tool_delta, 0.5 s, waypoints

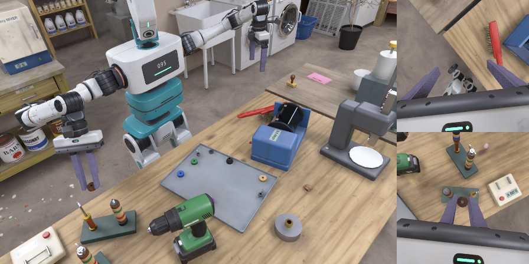R -393 625 531, 5 91 -41, -99 0 -11, 28. L 239 602 1230, 0 100 0, 20 0 -98, 128. Base. Camera 832, -6 64 77, 100 9 0

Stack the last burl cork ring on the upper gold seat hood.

R510543508496502509495 L500500500 B500500500
